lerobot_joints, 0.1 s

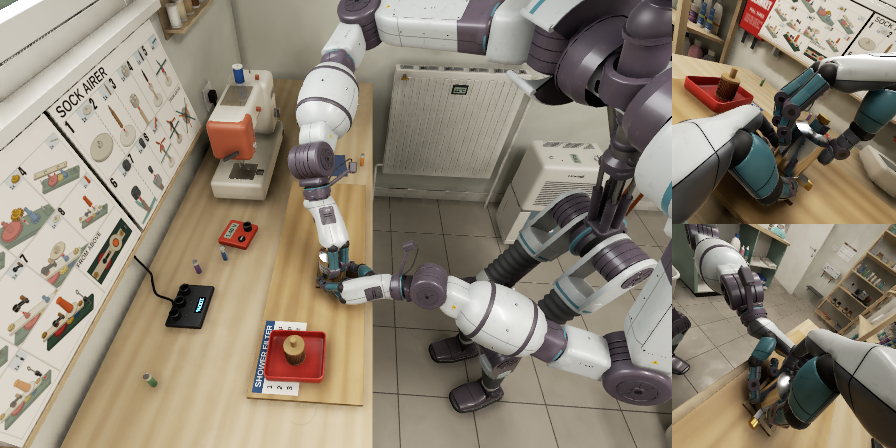R joints 102 50 -108 111 -78 40 136, 564 -92 101, -1 -1 -100, -3 100 -1, 53, tips 25 17 154, 30 89 154, 5 92 155. L joints 13 14 -33 115 -12 -34 93, 565 -87 41, 37 -81 -46, -91 -41 0, 32, tips 22 -24 153, 21 -96 155, 9 -56 78. Torso joints 498. Camera 701 465 850, -17 -66 -74, -97 23 1
{"right_j1.pos": 102.3, "right_j2.pos": 50.3, "right_j3.pos": -107.9, "right_j4.pos": 110.7, "right_j5.pos": -77.6, "right_j6.pos": 39.5, "right_j7.pos": 136.1, "right_grip.pos": 44, "right_thumb_x.pos": 24.9, "right_thumb_y.pos": 17.5, "right_thumb_z.pos": 153.7, "right_index_x.pos": 30.4, "right_index_y.pos": 88.7, "right_index_z.pos": 154.5, "right_middle_x.pos": 5.2, "right_middle_y.pos": 92.4, "right_middle_z.pos": 155.4, "left_j1.pos": 12.7, "left_j2.pos": 14.5, "left_j3.pos": -33.3, "left_j4.pos": 115.3, "left_j5.pos": -11.7, "left_j6.pos": -34.0, "left_j7.pos": 92.9, "left_grip.pos": 27, "left_thumb_x.pos": 21.9, "left_thumb_y.pos": -23.7, "left_thumb_z.pos": 152.7, "left_index_x.pos": 21.1, "left_index_y.pos": -96.2, "left_index_z.pos": 154.5, "left_middle_x.pos": 9.2, "left_middle_y.pos": -56.3, "left_middle_z.pos": 78.1, "t1.pos": 498.0}

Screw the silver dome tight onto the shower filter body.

{"right_j1.pos": 102.0, "right_j2.pos": 50.7, "right_j3.pos": -107.8, "right_j4.pos": 111.0, "right_j5.pos": -78.1, "right_j6.pos": 38.6, "right_j7.pos": 136.3, "right_grip.pos": 44, "right_thumb_x.pos": 23.9, "right_thumb_y.pos": 17.5, "right_thumb_z.pos": 153.7, "right_index_x.pos": 30.3, "right_index_y.pos": 89.7, "right_index_z.pos": 154.5, "right_middle_x.pos": 5.2, "right_middle_y.pos": 92.6, "right_middle_z.pos": 154.8, "left_j1.pos": 12.5, "left_j2.pos": 14.4, "left_j3.pos": -33.3, "left_j4.pos": 115.4, "left_j5.pos": -11.9, "left_j6.pos": -33.9, "left_j7.pos": 92.9, "left_grip.pos": 15, "left_thumb_x.pos": 23.9, "left_thumb_y.pos": -54.6, "left_thumb_z.pos": 144.8, "left_index_x.pos": 26.2, "left_index_y.pos": -62.4, "left_index_z.pos": 146.3, "left_middle_x.pos": 9.2, "left_middle_y.pos": -56.3, "left_middle_z.pos": 78.0, "t1.pos": 498.0}
